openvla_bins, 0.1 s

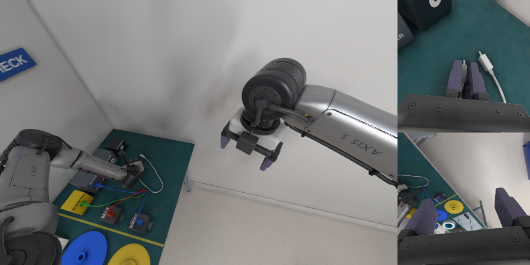R 114 46 350, 0 64 76, 82 44 -37, 94. L -365 166 809, -29 -25 92, 93 -28 22, 11. Base. Camera 749, 0 -65 -76

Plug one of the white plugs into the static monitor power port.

128 128 128 128 128 128 255 127 125 123 128 125 124 0 128 128 128
